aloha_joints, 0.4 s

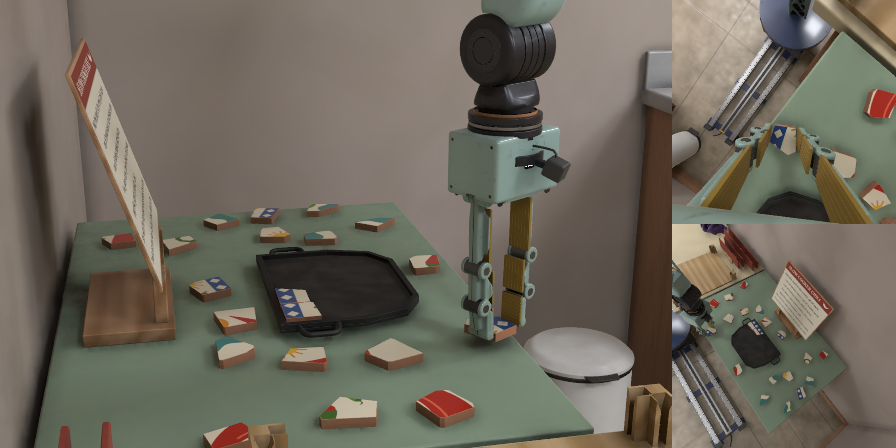R joints 0 36 125 0 20 0, 644 -5 45, 0 0 -100, 1 100 0, 49. Torso joints 83. Base. Camera -115 918 539, 72 -62 -30, -65 -76 -1
[0.007, 0.624, 2.179, -0.004, 0.343, 0.003, 0.28, 0.083, 0.000, 0.000, 0.000]

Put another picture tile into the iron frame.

[-0.013, 0.611, 2.069, 0.005, 0.463, -0.392, 0.25, 0.083, 0.000, 0.000, 0.000]
